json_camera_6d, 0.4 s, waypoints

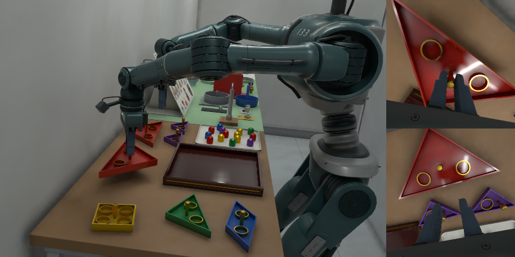R -114 -89 1472, -8 95 31, 12 -31 95, 28. L -181 61 1142, -8 95 31, -28 -32 90, 12. Base. Camera 517, 8 -94 -32
{"right": {"position": [-0.114, -0.089, 1.472], "rotation": [-0.990, -0.109, 0.086, 0.115, -0.305, 0.945], "gripper": 0.028}, "left": {"position": [-0.181, 0.061, 1.142], "rotation": [-0.956, 0.012, -0.292, -0.280, -0.321, 0.905], "gripper": 0.012}, "base": [0.000, 0.000, 0.000]}

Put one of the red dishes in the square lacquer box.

{"right": {"position": [-0.114, -0.089, 1.473], "rotation": [-0.990, -0.110, 0.086, 0.116, -0.305, 0.945], "gripper": 0.028}, "left": {"position": [-0.052, 0.050, 1.206], "rotation": [-0.956, 0.017, -0.291, -0.281, -0.321, 0.904], "gripper": 0.000}, "base": [0.000, 0.000, 0.000]}
